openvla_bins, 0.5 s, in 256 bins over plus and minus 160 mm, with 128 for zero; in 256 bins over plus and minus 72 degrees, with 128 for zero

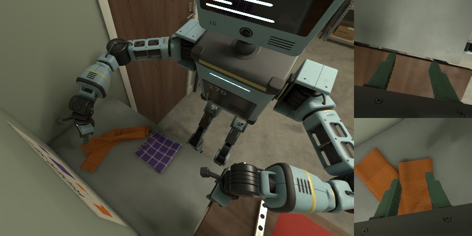R -449 100 825, -29 73 62, -64 -63 45, 39. L 134 259 618, -18 47 86, 58 -65 48, 53. Base. Camera 1617, 2 -59 -81

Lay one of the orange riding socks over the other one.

117 134 127 126 129 133 91 128 128 128 128 128 128 124 128 128 128
